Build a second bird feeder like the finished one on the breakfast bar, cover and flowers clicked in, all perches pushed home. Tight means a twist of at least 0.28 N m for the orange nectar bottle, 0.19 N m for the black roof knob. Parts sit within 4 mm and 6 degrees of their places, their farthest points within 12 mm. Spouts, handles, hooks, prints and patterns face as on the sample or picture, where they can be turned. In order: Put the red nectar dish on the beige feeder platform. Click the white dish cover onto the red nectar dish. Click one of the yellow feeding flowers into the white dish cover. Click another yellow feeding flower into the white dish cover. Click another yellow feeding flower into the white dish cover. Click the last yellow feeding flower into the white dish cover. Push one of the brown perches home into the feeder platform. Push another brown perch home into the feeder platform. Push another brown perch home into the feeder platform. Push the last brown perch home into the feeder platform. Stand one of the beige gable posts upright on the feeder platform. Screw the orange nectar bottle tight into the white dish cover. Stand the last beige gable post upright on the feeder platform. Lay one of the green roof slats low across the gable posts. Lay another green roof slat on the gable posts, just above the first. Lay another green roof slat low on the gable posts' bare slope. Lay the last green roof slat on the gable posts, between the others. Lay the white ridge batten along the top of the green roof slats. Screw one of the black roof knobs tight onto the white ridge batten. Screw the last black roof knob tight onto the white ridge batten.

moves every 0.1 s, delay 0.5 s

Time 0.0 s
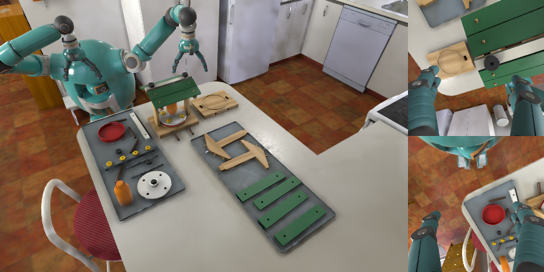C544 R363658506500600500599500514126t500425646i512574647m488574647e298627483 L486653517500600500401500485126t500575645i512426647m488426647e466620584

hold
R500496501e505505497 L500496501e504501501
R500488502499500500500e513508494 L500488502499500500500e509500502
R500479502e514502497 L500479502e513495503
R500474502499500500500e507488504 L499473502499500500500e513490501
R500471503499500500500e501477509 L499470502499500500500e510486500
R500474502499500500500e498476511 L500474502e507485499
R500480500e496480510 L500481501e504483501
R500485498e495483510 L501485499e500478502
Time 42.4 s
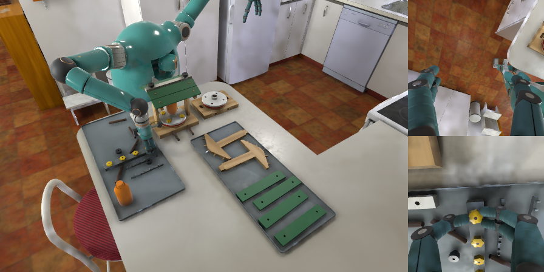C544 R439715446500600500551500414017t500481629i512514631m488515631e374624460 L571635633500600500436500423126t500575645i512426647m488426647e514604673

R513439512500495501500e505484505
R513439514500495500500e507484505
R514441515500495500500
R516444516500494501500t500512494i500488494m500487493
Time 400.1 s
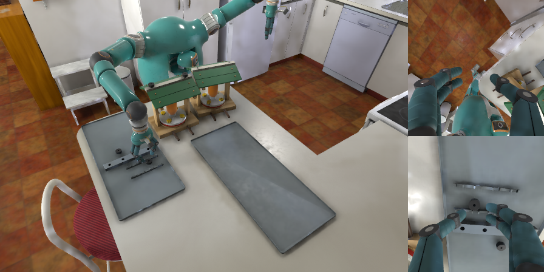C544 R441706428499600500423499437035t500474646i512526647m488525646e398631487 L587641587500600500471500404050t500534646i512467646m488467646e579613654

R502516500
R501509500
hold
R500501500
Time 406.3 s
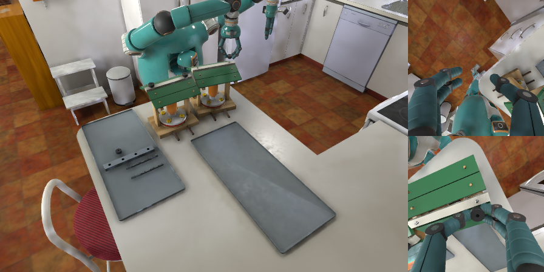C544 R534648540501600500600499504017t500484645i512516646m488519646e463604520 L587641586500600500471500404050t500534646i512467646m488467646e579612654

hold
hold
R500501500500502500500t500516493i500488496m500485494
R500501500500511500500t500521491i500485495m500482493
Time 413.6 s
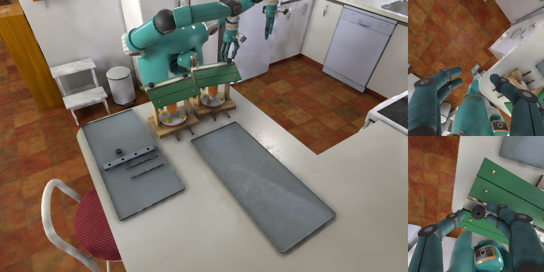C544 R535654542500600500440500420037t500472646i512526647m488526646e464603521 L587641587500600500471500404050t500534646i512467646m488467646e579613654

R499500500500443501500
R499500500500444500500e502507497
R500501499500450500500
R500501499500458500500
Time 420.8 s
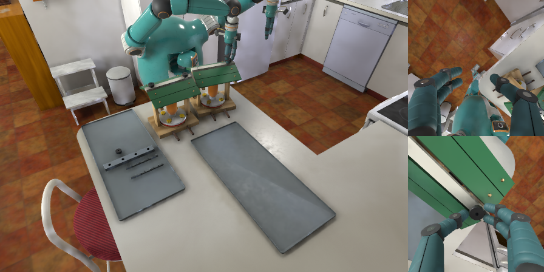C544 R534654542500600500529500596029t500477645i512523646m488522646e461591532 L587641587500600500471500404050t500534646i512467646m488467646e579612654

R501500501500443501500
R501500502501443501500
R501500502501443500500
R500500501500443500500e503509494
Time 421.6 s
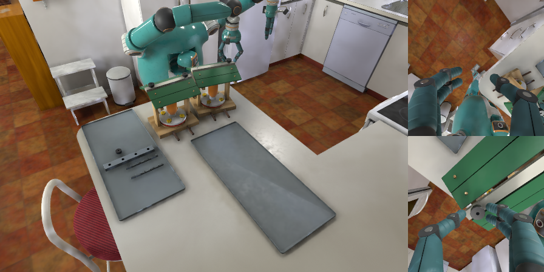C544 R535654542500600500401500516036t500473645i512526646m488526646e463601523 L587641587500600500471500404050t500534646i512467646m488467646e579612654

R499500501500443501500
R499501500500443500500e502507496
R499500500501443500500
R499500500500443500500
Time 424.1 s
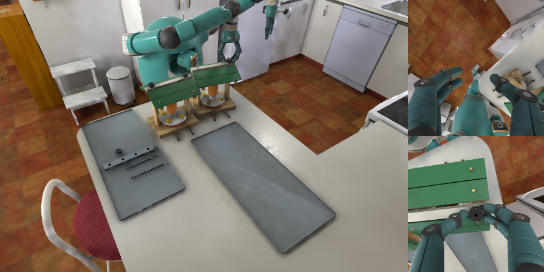C544 R534654542500600500597500525024t500479646i512520647m488520646e468617515 L587641586500600500471500404050t500534646i512467646m488467646e579612654

Rt500523489i500482493m500480493
hold
hold
hold
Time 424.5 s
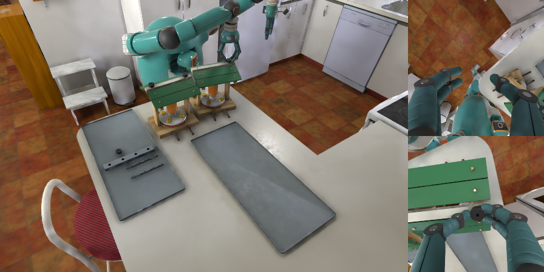C544 R533655541500600500597500525018t500483644i512517646m488518645e467617514 L587641586500600500471500404050t500534646i512467646m488467646e579612654

R500498500
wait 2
R500499500500502500500
R499500500500511500500
R499501501500522500500
R500502501500533500500
R500503501500541500500
R500504501500545500500
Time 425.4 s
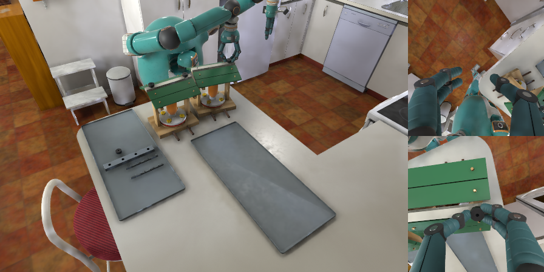C544 R533654541500600500597500525017t500483644i512516646m488518646e467617514 L587641586500600500471500404050t500534646i512467646m488467646e579612654

R500504501500545501500
R501504501500545501500
R501503501500545500500
R501503501500545500500
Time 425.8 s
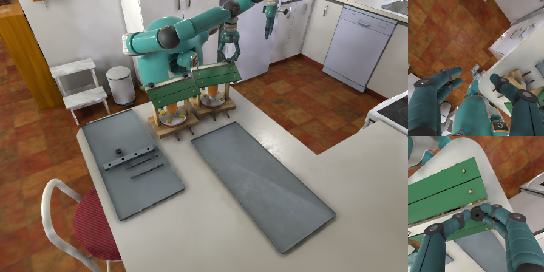C544 R533655542500600500600500495016t500483644i512516646m488518646e467616514 L587641586500600500471500404050t500534646i512467646m488467646e579612654

R501503500500546500500
R501503500500546500500
R501503500500545500500m500480492
R501503500500545500500
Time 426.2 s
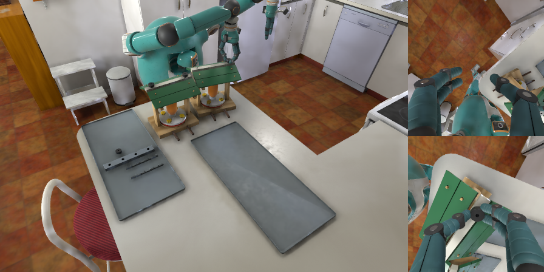C544 R533655542500600500575500434016t500483644i512516645m488518646e466613515 L587641586500600500471500404050t500534646i512467646m488467646e579612654

R501503500500546500500
R501503500501545500500
R501503500500545500500
R501503500500545500500
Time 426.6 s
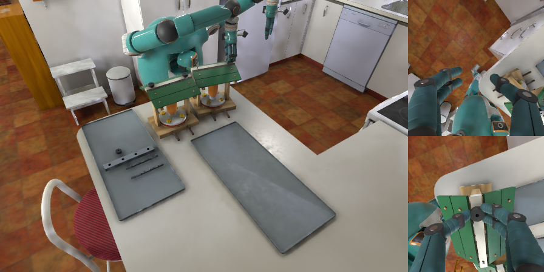C544 R534655542500600499518499402016t500483644i512516645m488518646e465611517 L587641586500600500471500404050t500534646i512467646m488467646e579612654

R501503500500545500500
R501503499500546500500
R501503499500546500500
R500503499500545500500
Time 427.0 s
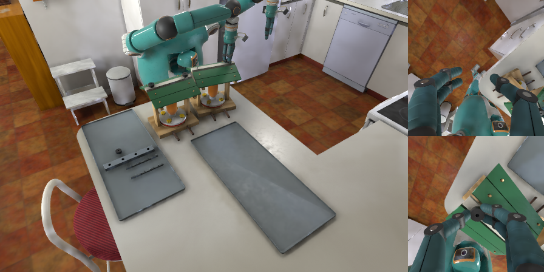C544 R534655542500600500453500412016t500483644i512516645m488518646e465608518 L587641586500600500471500404050t500534646i512467646m488467646e579612654

R500503499500545500500
R500503499499546500500
R500503499499546500500
R500503499500545500500
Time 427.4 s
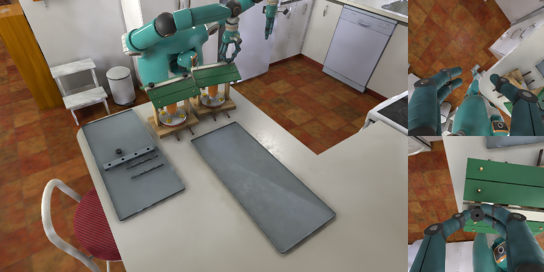C544 R535655542500600500408500460016t500483644i512516645m488518646e464605520 L587641586500600500471500404050t500534646i512467646m488467646e579612654

R500503499500545500500
R500504499500545500500t500522490m500479491
R499503499499546500500
R499503499499546500500
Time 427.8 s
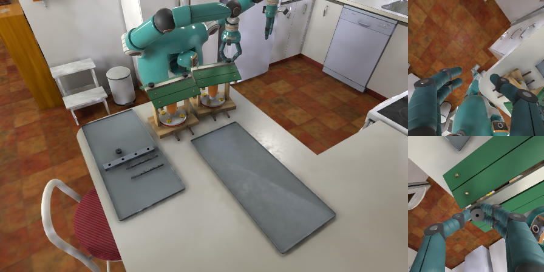C544 R534655542500600500403500526016t500483644i512516645m488518646e463601522 L587641586500600500471500404050t500534646i512467646m488467646e579612654

R499504499499545500500
R499504500500545500500
R499503500500546500500
R499503500500545500500
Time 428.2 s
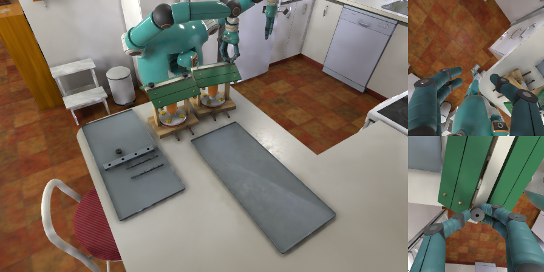C544 R534655541500600500440499580016t500483644i512516645m488518646e462598525 L587641586500600500471500404050t500534646i512467646m488467646e579612654

R499504500499545500500
R499504500499546501500
R499504500500543501500
R499503500500535500500
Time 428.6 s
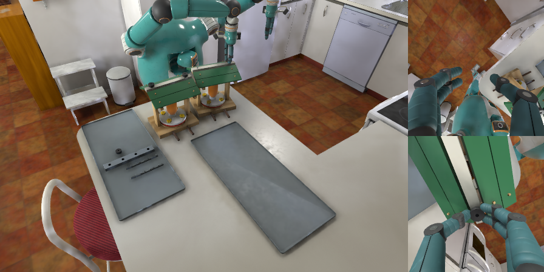C544 R534655542500600500504500600016t500483644i512516645m488517645e461594528 L587641587500600500471500404050t500534646i512467646m488467646e579612654

R499503500500524500500
R500503499500512501500
hold
hold
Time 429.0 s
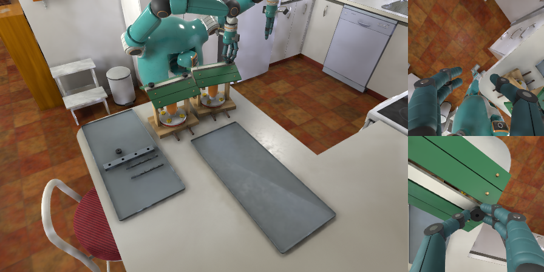C544 R534655542500600500565500576016t500483644i512515645m488517645e460590533 L587641587500600500471500404050t500534646i512467646m488467646e579612654

hold
R499502500t500513495i500490497m500488496
R500501500500498500500t500501500i500499500m500499500
R500500499500491500500t500499500i500501500m500501500
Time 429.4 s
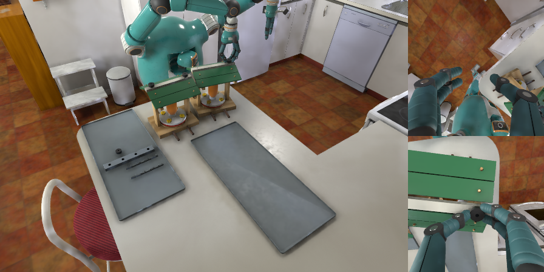C544 R534655542500600500588500547016t500483644i512515645m488517645e460588536 L587641587500600500471500404050t500534646i512467646m488467646e579612654

R500499499500481500500t500498500i500503500m500502500
R500499499500464500500t500497500i500503500m500503500
R501500499500450501500t500494500i500506500m500506500
R501500499500443501500t500494500i500507500
R501500500500442500500
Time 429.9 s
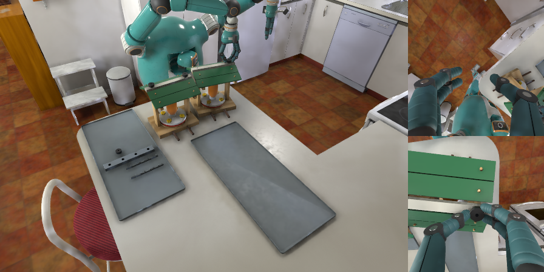C544 R534654542500600500588500548019t500481645i512516646m488518646e460588536 L587641587500600500471500404050t500534646i512467646m488467646e579612654

R501500500501442500500
R502501500501443501500
R502501500500443501500t500499501m500501501e504511492
R501501501500442500500
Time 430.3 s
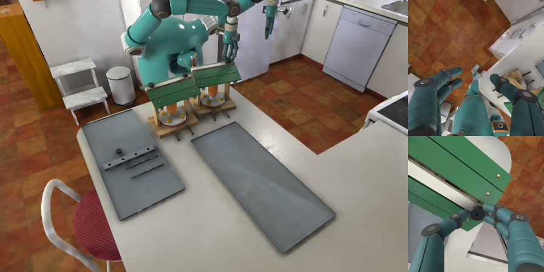C544 R534654542500600500547500588028t500477645i512521646m488522646e460591532 L587641586500600500471500404050t500534646i512467646m488467646e579612654

R501500502500442500500
R501499501500443500500
R501500501501442500500
R500501501501442501500
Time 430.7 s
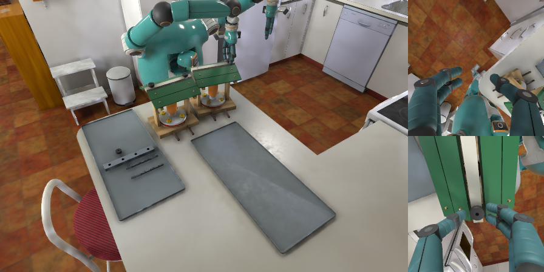C544 R534654541499600500465500594035t500474645i512526646m488525646e462597526 L587641586500600500471500404050t500534646i512467646m488467646e579612654

R500501501500442501500
R500500502500442500500e502508496
R500500502500442500500
R499500501500442500500
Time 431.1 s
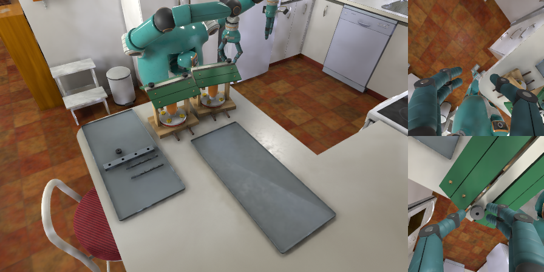C544 R535654542500600500406500535036t500473646i512526646m488526647e463601522 L587641587500600500471500404050t500534646i512467646m488467646e579613654

R499501500501442500500
R499500500501442500500
R499500501500442500500
R499500501500443500500
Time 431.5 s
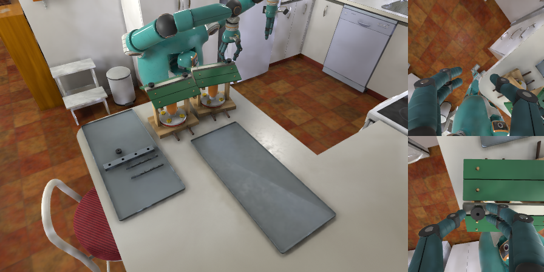C544 R535654542500600500412500452036t500473646i512526646m488526647e465606519 L587641586500600500471500404050t500534646i512467646m488467646e579613654

R499501500500449500500
R500501500500458501500
R500501500500470500500
R500501500500481500500
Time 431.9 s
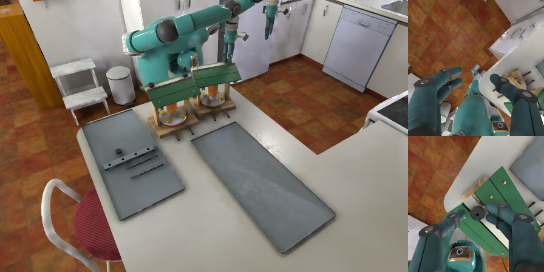C544 R534654542500600500478500402036t500473646i512526646m488526647e466611517 L587641586500600500471500404050t500534646i512467646m488467646e579612654

R499501500500491500500
hold
hold
hold
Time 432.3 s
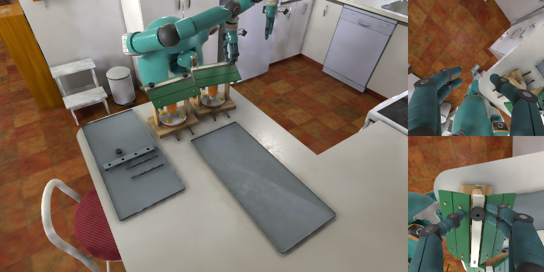C544 R534654542500600500546501411036t500473646i512526646m488526647e467615516 L587641586500600500471500404050t500534646i512467646m488467646e579612654

hold
hold
R501501500
hold
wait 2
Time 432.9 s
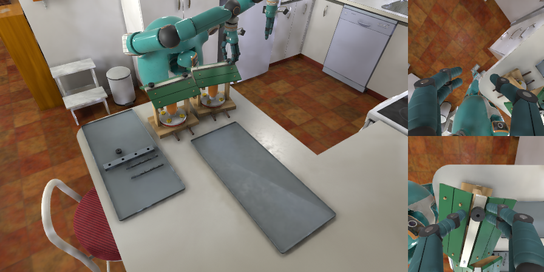C544 R534655542500600500556500417036t500473646i512526646m488526647e467616515 L587641586500600500471500404050t500534646i512467646m488467646e579612654

R499499499t500509500i500492501m500491500
R499498498t500512500i500489501m500488500
R499499498t500508499i500488500
Rt500506499i500494499
Rt500507498m500495498
Rt500517493i500491496m500488495
Rt500525488i500484493m500482492
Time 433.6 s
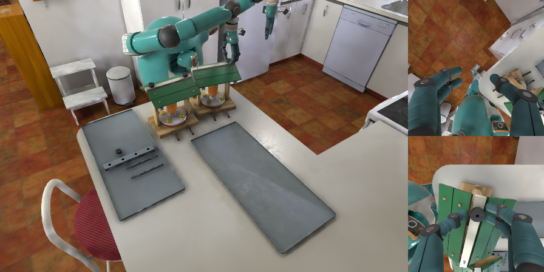C544 R534655542500600500556500417029t500477646i512523647m488522647e467616515 L587641586500600500471500404050t500534646i512467646m488467646e579612654

Ri500483493m500481492
R500500500500502500500t500517493i500489496m500485495
R500501500500511500500m500485494
R501502500500522500500t500517493
R501503500500533500500
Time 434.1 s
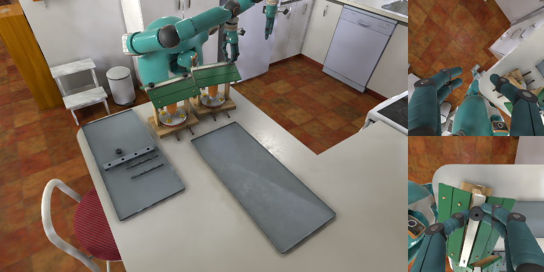C544 R534655542500600500556500417019t500482646i512517647m488518647e467616515 L587641586500600500471500404050t500534646i512467646m488467646e579612654

R501503500500541500500t500521490i500486494m500482492
R501503500500544500500t500524488i500483493m500479491
R501502500500545500500t500526487i500482493m500478491
R501502500500545500500t500526487
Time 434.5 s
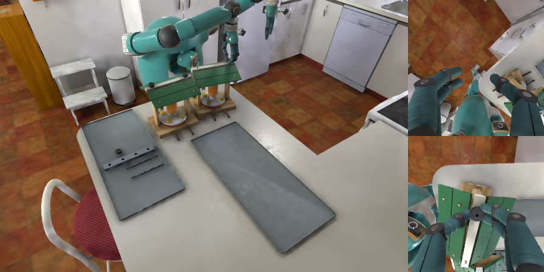C544 R534655542500600500550500414017t500483645i512516646m488518647e467615515 L587641586500600500471500404050t500534646i512467646m488467646e579612654

R501502500500545500500
R501503500500545500500
R501503500500546500500
R501502500500545500500
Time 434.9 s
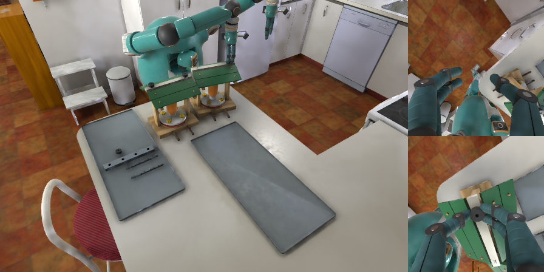C544 R534655542500600500498500400016t500483645i512516646m488517646e466613516 L587641586500600500471500404050t500534646i512467646m488467646e579612654

R501502500500545500500
R501503499500544500500m500477491
R501503499499538500500
R501502500499529500500
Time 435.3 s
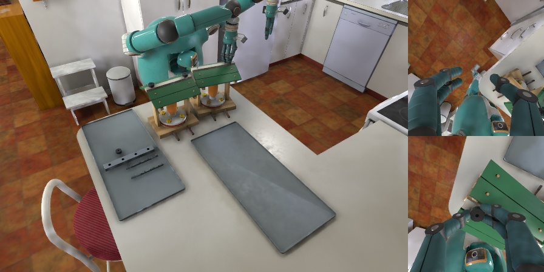C544 R534655542500600500437500422016t500483645i512515646m488517646e466611517 L587641586500600500471500404050t500534646i512467646m488467646e579612654

R501502500500517500500
hold
hold
R500502500500502500500
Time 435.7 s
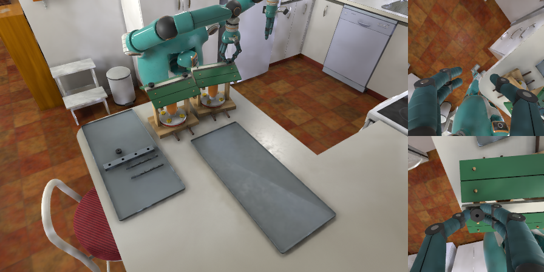C544 R535655542500600500403500477016t500483645i512515646m488517646e465608518 L587641586500600500471500404050t500534646i512467646m488467646e579612654

R500503500500511500500
R500504500500520500500
R500504499500522500500
R500505499499520500500
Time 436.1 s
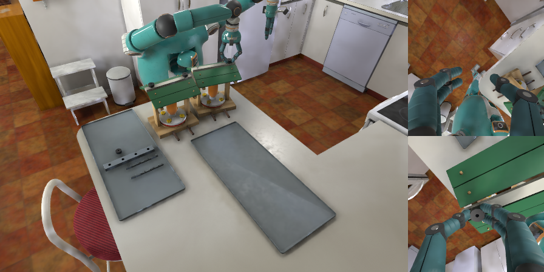C544 R535655542500600500400500505016t500483645i512516646m488518646e465606519 L587641586500600500471500404050t500534646i512467646m488467646e579612654

R500505499499519500500
R501505500500518500500
R501505499500518500500
R500505499500518500500
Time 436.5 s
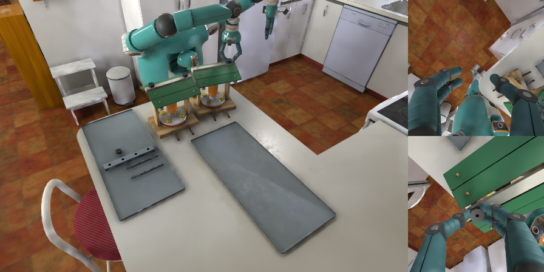C544 R535655542500600500402500520016t500483645i512516646m488518646e465606520 L587641586500600500471500404050t500534646i512467646m488467646e579612654

R500504499500518500500
R500505499499518500500
R500505499499518500500
R500505500500518500500
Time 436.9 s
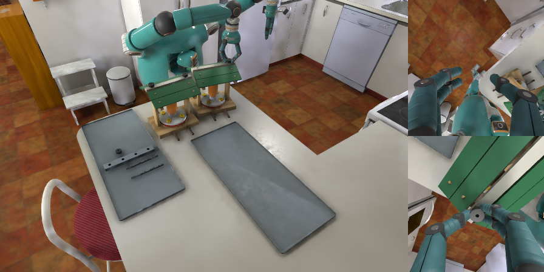C544 R535655542500600500412500547016t500484645i512516646m488518646e464604520 L587641587500600500471500404050t500534646i512467646m488467646e579612654

R500505499500518500500m500476490
R500505499500518500500
R500505499499518501500
R500505499499518501500
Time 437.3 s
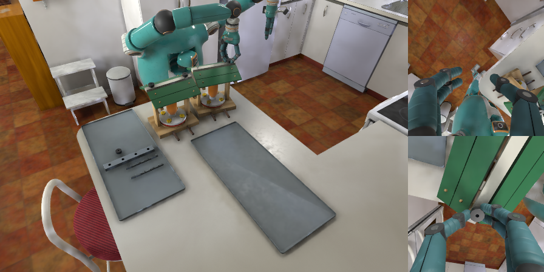C544 R535655541500600500427500568016t500484645i512516646m488518646e463603521 L587641587500600500471500404050t500534646i512467646m488467646e579612654

R500505499499518500500
R500505499500518500500
R500505499500518500500
R500505499500518500500
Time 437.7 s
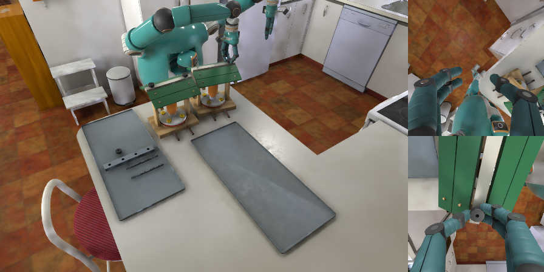C544 R534655541500600501448500585016t500484645i512516646m488518646e463601522 L587641587500600500471500404050t500534646i512467646m488467646e579612654

R500505499499518501500
R500505499499518501500
R500506500499518500500
R500506500500518500500
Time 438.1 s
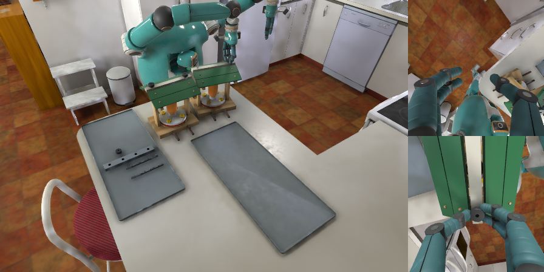C544 R534655541500600500472500596016t500484645i512516646m488518646e462600523 L587641587500600500471500404050t500534646i512467646m488467646e579612654

R500505499500518501500
R500505499500518501500
R500505499499518500500
R500506499499518500500
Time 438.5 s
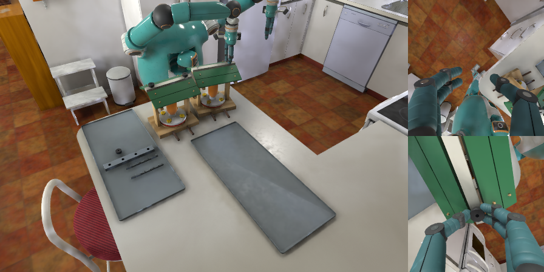C544 R534655541500600500498500600016t500484645i512516646m488518646e462598524 L587641587500600500471500404050t500534646i512467646m488467646e579612654

R500506499500518501500
R500505499500518501500
R500505499499518501500
R499506500499519501500
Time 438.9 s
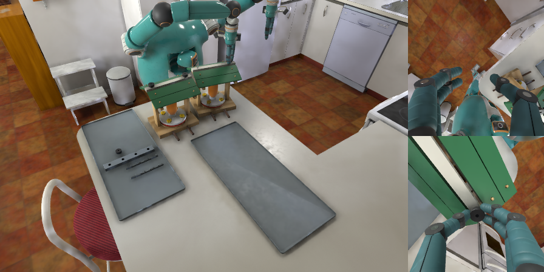C544 R534655541500600501524499597016t500484645i512516646m488517646e462597525 L587641587500600500471500404050t500534646i512467646m488467646e579612654

R499506500500522500500
R500505500500523500500
R500505500500516501500
hold
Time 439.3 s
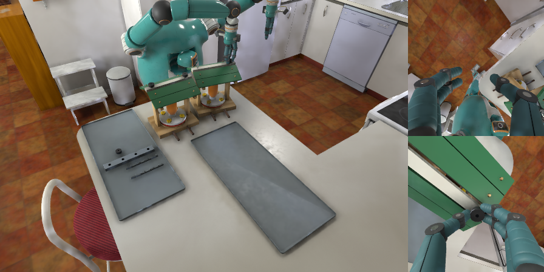C544 R534655541500600501549499587016t500484645i512516646m488517646e461595527 L587641587500600500471500404050t500534646i512467646m488467646e579612654

hold
R500503499t500520491i500487495m500482492
R500501499499498501500t500507498i500495499m500493498
R500500500499491501500t500499500i500501500m500501500
